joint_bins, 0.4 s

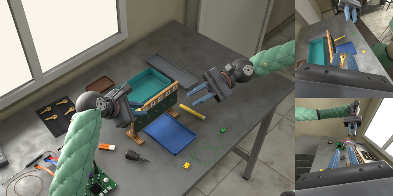R joints 99 34 -92 124 -39 9 -73, 558 193 251, -10 98 -15, 86 16 49, 26. L joints 122 88 -103 122 138 -66 108, 577 377 259, 17 -79 -59, -93 6 -35, 21. Torso joints 493. Base. Camera -135 668 1093, 64 -28 -71, -41 -91 -1

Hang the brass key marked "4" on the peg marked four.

115 96 126 128 131 63 132 60 125 139 136 151 162 151 104 0 128 128 128 128
